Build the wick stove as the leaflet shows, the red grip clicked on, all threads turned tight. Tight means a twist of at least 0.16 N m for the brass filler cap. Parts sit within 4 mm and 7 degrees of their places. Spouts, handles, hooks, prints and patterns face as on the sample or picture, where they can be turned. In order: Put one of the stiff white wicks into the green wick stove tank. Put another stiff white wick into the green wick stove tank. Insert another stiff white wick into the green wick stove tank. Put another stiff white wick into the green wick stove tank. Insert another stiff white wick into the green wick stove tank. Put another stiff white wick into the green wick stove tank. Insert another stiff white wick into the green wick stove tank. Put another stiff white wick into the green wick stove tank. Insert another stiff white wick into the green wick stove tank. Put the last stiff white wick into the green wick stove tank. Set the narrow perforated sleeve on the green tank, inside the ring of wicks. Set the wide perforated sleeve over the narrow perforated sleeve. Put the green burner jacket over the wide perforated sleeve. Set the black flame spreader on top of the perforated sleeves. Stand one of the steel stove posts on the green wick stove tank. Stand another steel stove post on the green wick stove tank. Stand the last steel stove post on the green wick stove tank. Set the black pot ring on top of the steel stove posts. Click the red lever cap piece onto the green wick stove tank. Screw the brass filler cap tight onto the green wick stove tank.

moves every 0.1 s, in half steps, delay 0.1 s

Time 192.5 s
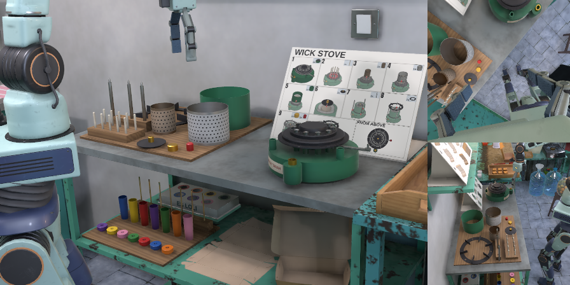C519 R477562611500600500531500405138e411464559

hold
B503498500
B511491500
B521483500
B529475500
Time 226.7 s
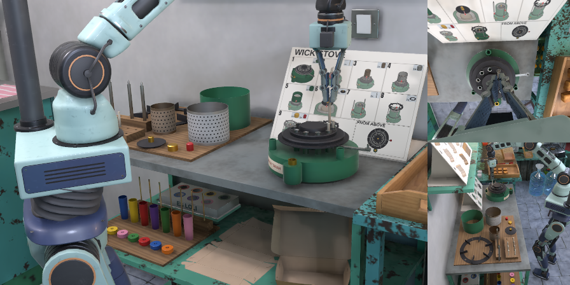C519 R570591604500600500594500465006e493499567

R500530500500482500500
R500536500
R500542500
R498542501
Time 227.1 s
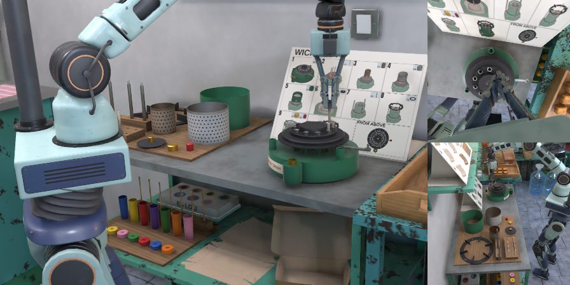C519 R570596604500600500598500479006e494500567

R500534500
R500526500
R500522500
R500518500
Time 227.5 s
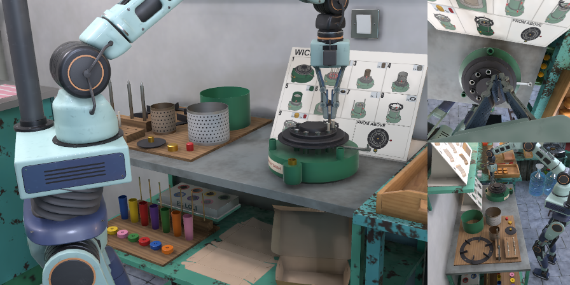C519 R570603604500600500598500479006e495502567

R500512500
hold
hold
R500508500498500501511
R500504500
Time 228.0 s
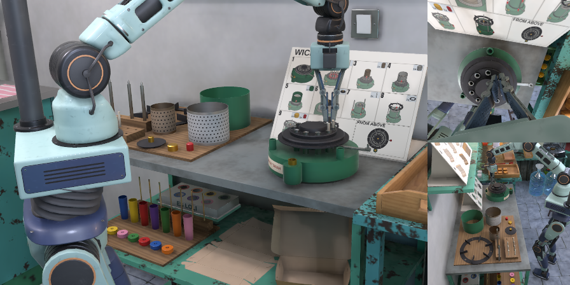C519 R570603604500600500598500479006e496502568

hold
R500494500
R497466500
R493438503
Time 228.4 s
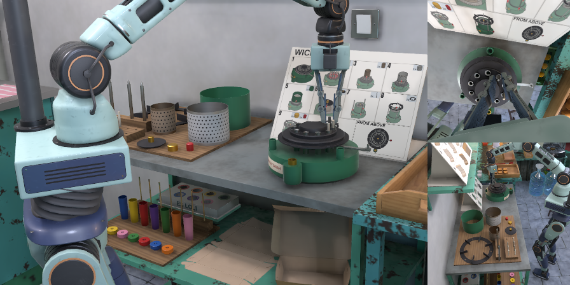C519 R570604604500600500598500480017e496503568

R471424515502502499500
R445432527500504500500
R419462537500504500500e440446512
R404494544501504502500
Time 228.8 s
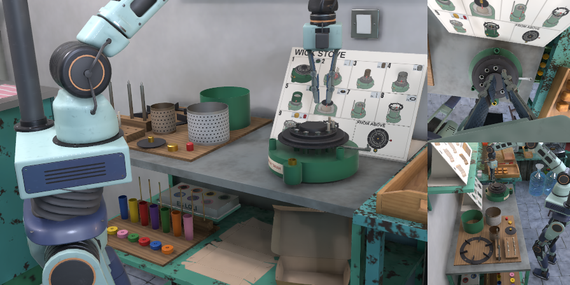C519 R564590607500600500598500478017e489494567

R398510546500506503500
R401512547498506501500
R398514549500504500500
R400512548500504500500
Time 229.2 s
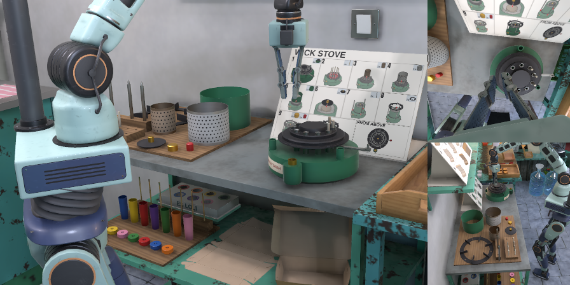C519 R540590618500600500597500474017e473483570

R398512546500506503500
R400514548500506503500
R398514549
R398512549500504500500
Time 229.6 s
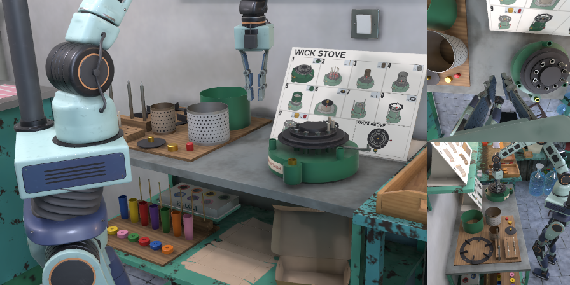C519 R521593627500600500596500471017e466480572

R400512548500506500500
R401512547501506502500
R401512547501504502500
R401512547498504501500
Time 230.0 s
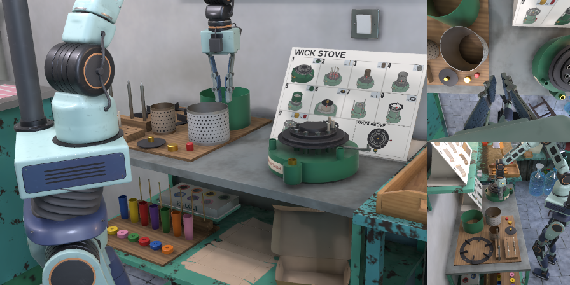C519 R498595637500600500595500467017e457477575

R401514549498504501500
R398514549501504502500
R400512548501506502500
R401512547501506502500
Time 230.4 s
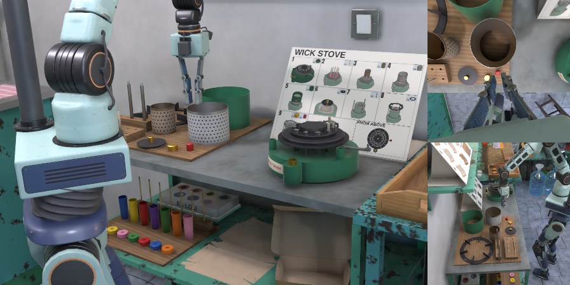C519 R474598649500600500593500464017e447478581

R398514549500504500500
R400512548500504500500e457514532
R400512548501504502500
R401512549501506502500
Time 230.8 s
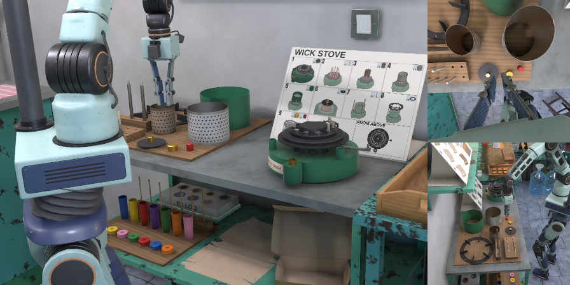C519 R452601659500600500592500460017e438481588

R403512548
R398512549500504500500
R406512546500504500500
R413512542501504502500
